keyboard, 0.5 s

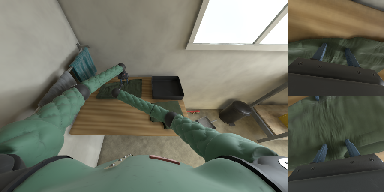R -232 805 643, 1 82 57, 100 0 -1, 59. L -231 808 836, 1 100 0, 100 -1 -1, 60. Base. Head 0 52. Camera 1605, 0 79 61, 100 0 0

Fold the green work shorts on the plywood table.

R> f1 x3 L> x4
